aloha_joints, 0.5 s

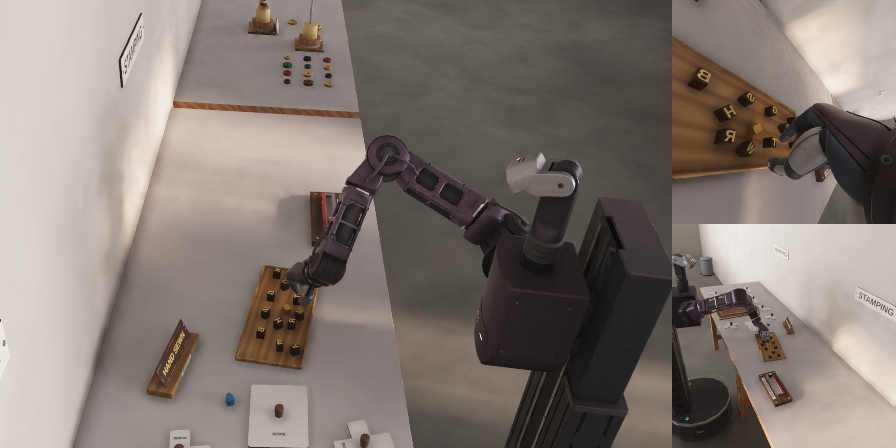R joints 115 22 -140 108 74 -79 115, 495 -183 851, -18 -27 -94, 80 -60 2, 14, tips 13 20 104, 13 58 105, 6 36 62, -8 34 55, -18 32 50. Torso joints 576. Base. Camera 427 1104 1983, 1 -81 -58, -99 -7 9
[2.014, 0.380, -2.440, 1.877, 1.288, -1.372, 2.004, 0.18, 0.013, 0.020, 0.104, 0.013, 0.058, 0.105, 0.006, 0.036, 0.062, -0.008, 0.034, 0.055, -0.018, 0.032, 0.050, 0.576, 0.000, 0.000, 0.000]

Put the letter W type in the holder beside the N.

[1.972, 0.285, -2.490, 1.810, 1.334, -1.324, 2.071, 0.17, 0.013, 0.020, 0.104, 0.013, 0.059, 0.105, 0.006, 0.037, 0.061, -0.008, 0.034, 0.055, -0.018, 0.033, 0.049, 0.576, 0.000, 0.000, 0.000]
